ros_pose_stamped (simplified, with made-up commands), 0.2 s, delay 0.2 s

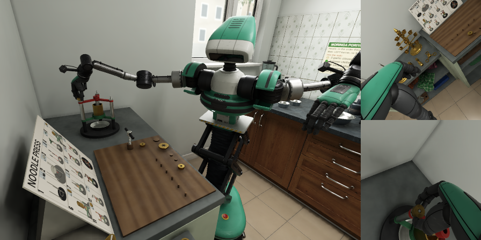R 519 -653 235, 0 0 -100, -6 -100 0, 25, tips 14 27 125, 24 67 126, 6 66 125, -10 41 58, -22 40 52. L 322 412 321, 1 0 -100, -87 50 -1, 96, tips 15 12 123, 21 -106 124, 4 -106 125, -13 -107 122, -28 -104 102. Base. Camera 1003 339 539, -77 -51 -39, -57 82 5
right_pose: {position: {x: 0.5188, y: -0.6530, z: 0.2347}, orientation: {x: 0.999, y: -0.032, z: 0.002, w: 0.001}}
right_gripper: {position: 0.0246}
right_thumb: {thumb_x: 0.0135, thumb_y: 0.0269, thumb_z: 0.1246}
right_index: {index_x: 0.0238, index_y: 0.0667, index_z: 0.1255}
right_middle: {middle_x: 0.0060, middle_y: 0.0662, middle_z: 0.1250}
right_ring: {ring_x: -0.0097, ring_y: 0.0411, ring_z: 0.0577}
right_little: {little_x: -0.0217, little_y: 0.0396, little_z: 0.0523}
left_pose: {position: {x: 0.3223, y: 0.4120, z: 0.3209}, orientation: {x: -0.501, y: 0.865, z: -0.002, w: 0.003}}
left_gripper: {position: 0.0960}
left_thumb: {thumb_x: 0.0151, thumb_y: 0.0120, thumb_z: 0.1231}
left_index: {index_x: 0.0211, index_y: -0.1057, index_z: 0.1242}
left_middle: {middle_x: 0.0040, middle_y: -0.1062, middle_z: 0.1253}
left_ring: {ring_x: -0.0125, ring_y: -0.1069, ring_z: 0.1215}
left_little: {little_x: -0.0281, little_y: -0.1044, little_z: 0.1022}
base: {forward: 0.0000, left: 0.0000, turn_left: 0.000}

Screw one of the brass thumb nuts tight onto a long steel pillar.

right_pose: {position: {x: 0.5177, y: -0.6538, z: 0.2335}, orientation: {x: 0.923, y: 0.384, z: 0.000, w: -0.002}}
right_gripper: {position: 0.0322}
right_thumb: {thumb_x: 0.0140, thumb_y: 0.0239, thumb_z: 0.1246}
right_index: {index_x: 0.0238, index_y: 0.0697, index_z: 0.1255}
right_middle: {middle_x: 0.0060, middle_y: 0.0703, middle_z: 0.1250}
right_ring: {ring_x: -0.0097, ring_y: 0.0412, ring_z: 0.0578}
right_little: {little_x: -0.0215, little_y: 0.0395, little_z: 0.0524}
left_pose: {position: {x: 0.3219, y: 0.4115, z: 0.3213}, orientation: {x: -0.501, y: 0.865, z: -0.002, w: 0.003}}
base: {forward: 0.0000, left: 0.0000, turn_left: 0.001}
